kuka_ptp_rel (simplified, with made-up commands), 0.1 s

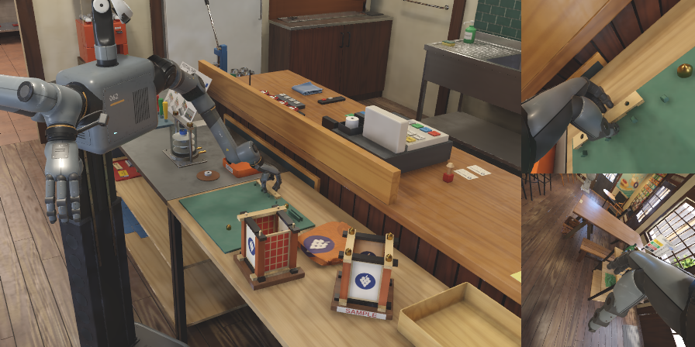R joints 74 133 -68 114 -94 71 -124, 417 -503 554, 0 0 -100, 64 -77 0, 96, tips 17 -13 122, 29 106 123, 6 107 125, -18 107 121. L joints -21 66 -35 70 -8 -23 122, 283 653 27, 0 0 -100, -53 -84 0, 31, tips 17 -23 124, 26 -70 125, 6 -70 125, -13 -40 67. Torso joints 891. Base. Camera 1273 -1203 1149, -44 78 -45, 87 50 2

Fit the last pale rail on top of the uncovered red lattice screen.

L: PTP_REL {A1 0.03, A2 -0.02, A3 -0.02, A4 -0.05, A5 0.02, A6 0.03, A7 -0.02}
L: GRIP(20.2)
